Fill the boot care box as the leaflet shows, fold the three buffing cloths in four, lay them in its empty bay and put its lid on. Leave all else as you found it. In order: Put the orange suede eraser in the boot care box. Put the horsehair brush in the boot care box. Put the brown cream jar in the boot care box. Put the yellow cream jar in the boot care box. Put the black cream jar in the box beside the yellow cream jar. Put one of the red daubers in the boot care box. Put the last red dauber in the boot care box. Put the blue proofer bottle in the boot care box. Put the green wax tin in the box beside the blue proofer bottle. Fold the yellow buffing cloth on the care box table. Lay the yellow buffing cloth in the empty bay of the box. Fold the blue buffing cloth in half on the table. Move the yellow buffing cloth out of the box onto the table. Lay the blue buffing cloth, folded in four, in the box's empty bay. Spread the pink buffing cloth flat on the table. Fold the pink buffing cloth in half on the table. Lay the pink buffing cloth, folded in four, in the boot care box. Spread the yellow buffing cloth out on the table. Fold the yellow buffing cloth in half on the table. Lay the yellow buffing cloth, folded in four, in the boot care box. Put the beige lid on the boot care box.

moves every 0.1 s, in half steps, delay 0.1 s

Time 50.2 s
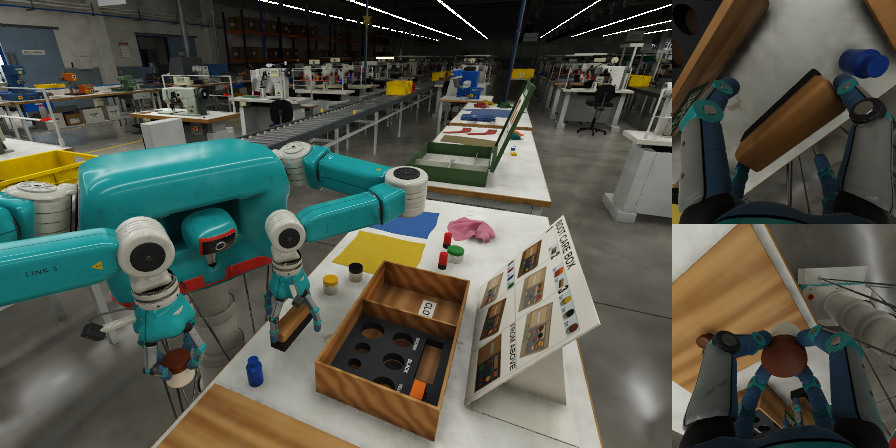C526 R432610357500600500521500598038t500474623i526500623m500526623r475500623e369551323 L474627403500600499454499411117t500567623i560500625m500436623r442500624e538566436

Ri484498494r516498494 L498490500t500483502i480500501m500525501r519500500
Ri484498494r516498494 L498482500t500485502i487500501m500523502r513500500
Ri484498494r516498494 L500472502t500488501i497500499m500520501r503500499
Ri484498494r516498494 L500462502t500491501i506500499m500516501r494500500
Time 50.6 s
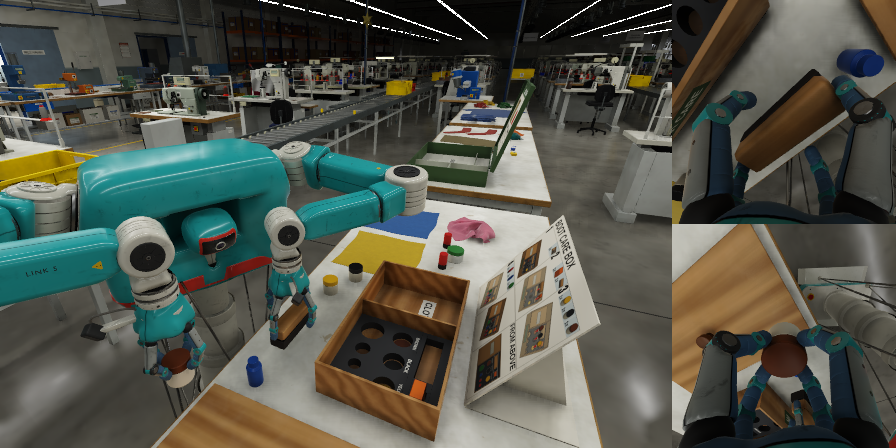C526 R432610357500600500521500598038t500474623i526500623m500526623r475500623e369551323 L474625403500600500454500411115t500565623i544500626m500437623r458500625e538565435

Ri484498494r516498494 L502450500t500493501i510500499m500513501r490500500
Ri484498494r516498494 L508444499t500494501i511500499m500511501r490500500
Ri484498494r516498494 L529450496t500496501i509500499m500509501r491500499
Ri484498494r516498494 L551460493i507500499m500508501r493500499
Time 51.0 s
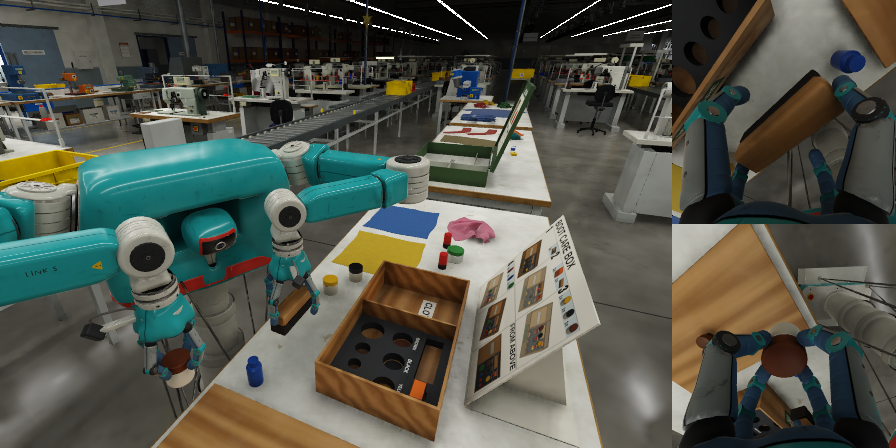C526 R432610357500600500521500598038t500474623i526500623m500526623r475500623e369551323 L477614402500600499454500411117t500566623i554500625m500435622r448500625e540557438

Ri484498494r516498494 L570476490t500496501i506500499r495500499
Ri484498494r516498494 L578490489t500497501m500507502r496500500
Ri484498494r516498494 L581496487r497500500
Ri484498494r516498494 L581496487i502500500
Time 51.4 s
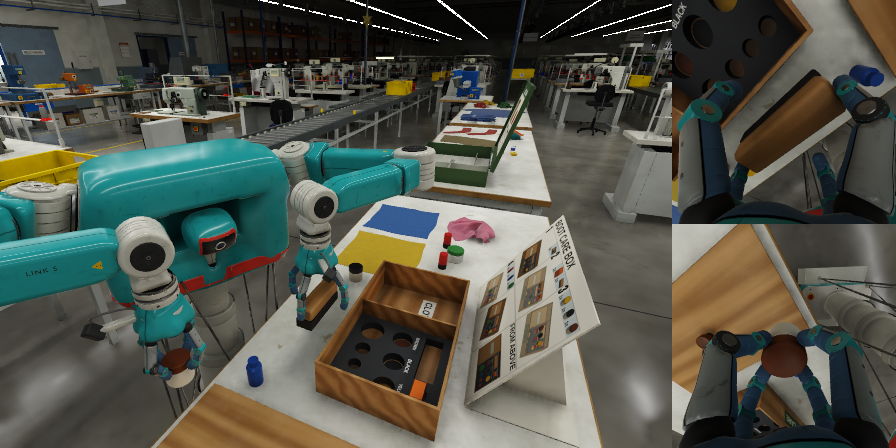C526 R432610357500600500521500598038t500474623i526500623m500526623r475500623e369551323 L493611399500600499454499411117t500566623i560500624m500436623r442500624e546555450

Ri484498494r516498494 L581498487i502500500m500506501
Rt500512495i484498494r516498494 L581498487m500505501
Ri484498494r516498494 L578498489
Ri484498494r516498494 L578496489500498498500r499500500
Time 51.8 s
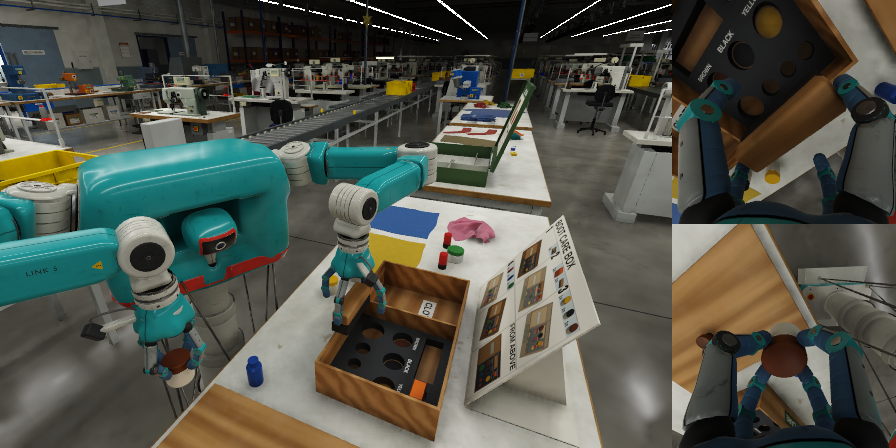C526 R432610357500600500521500598038t500475623i526500623m500526623r475500623e369551323 L511611396500600499454499411117t500567623i561500624m500436623r442500624e549556458

Ri484498494r516498494 L579496487
Ri484498494r516498494 L581496487500500500500m500506501
Ri484498494r516498494 L581498487t500495501i498500500m500507501r502500500
Ri484498494r516498494 L578498489t500494501i497500500m500509501r503500500
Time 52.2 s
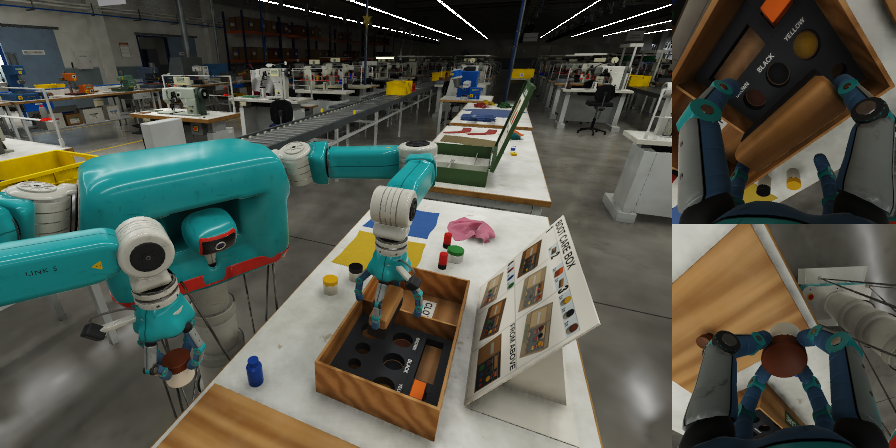C526 R432610357500600500521500598038t500475623i526500623m500526623r475500623e369551323 L528611393499600500455499411117t500566623i561500624m500436623r441500624e550556462

Ri484498494m501484494r516498494 L574498488i496500500r504500500
Ri484498494m501484494r516498494 L568500489i498500500m500508501r502500500
Ri484498494m501484494r516498494 L556510492t500496501i501500500m500507501r499500500
Ri484498494m501484494r516498494 L543520494m500506501
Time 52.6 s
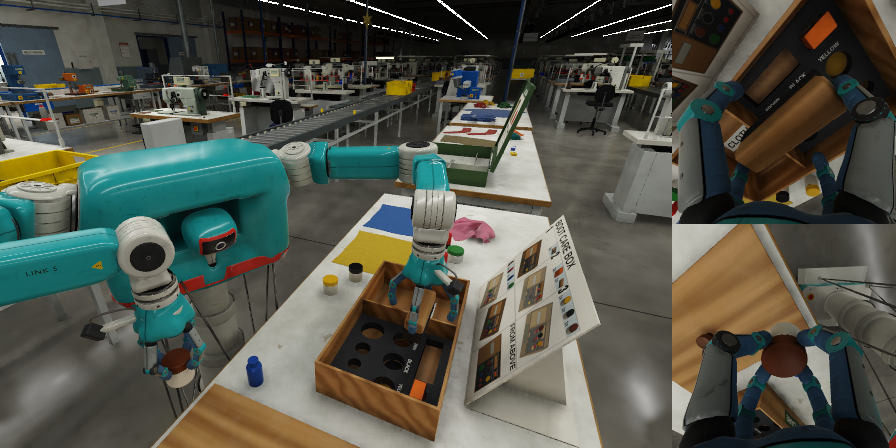C526 R432610357500600500521500598038t500475623i526500623m500526623r475500623e369551323 L542612390499600500455499411117t500566623i558500624m500436623r444500624e551557463

Ri484498494m501484494r516498494 L529528496t500497501i502500500r498500500
Ri484498494m501484494r516498494 L518532499i502500500r498500500
Ri484498494m501484494r516498494 L510536499m500505501
Ri484498494m501484494r516498494 L504538501
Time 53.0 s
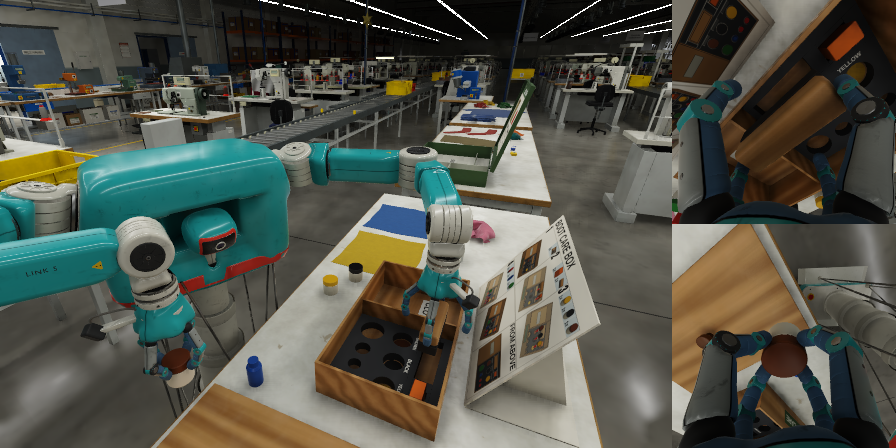C526 R432610357500600500521500598038t500475623i526500623m500526623r475500623e369551323 L548619389500600499455499411117t500567623i560500624m500436622r442500624e550560462

Ri484498494m501484494r516498494 L498540500i501500500
Ri484498494m501484494r516498494 L498540500
Ri484498494m501484494r516498494 L498536502r499500500e499512494
Ri484498494m501484494r516498494 L499532504
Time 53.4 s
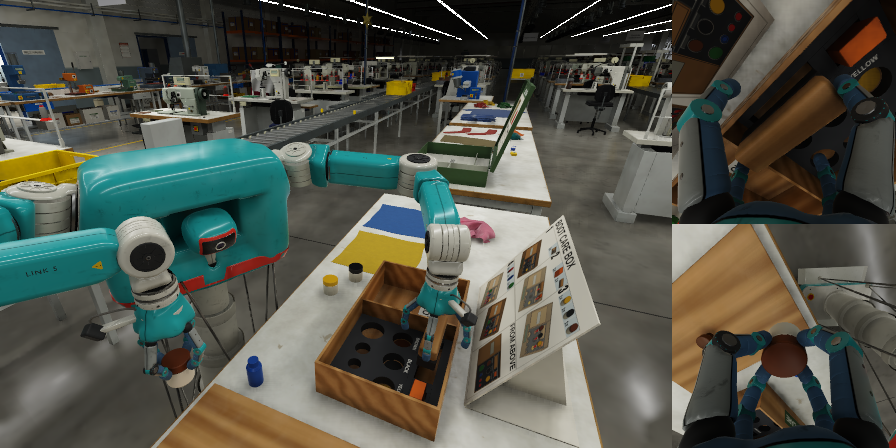C526 R432610357500600500521500598038t500475623i526500623m500526623r475500623e369551323 L548629389500600500455500411117t500566623i561500624m500436622r442500624e550565461

Ri484498494m501484494r516498494 L500522502
Ri484498494m501484494r516498494 L500514502t500496501i499500500m500507501r501500500
Ri484498494m501484494r516498494 L498504500t500495501i498500500m500508501r502500500
Ri484498494m501484494r516498494 Li497500500r503500500
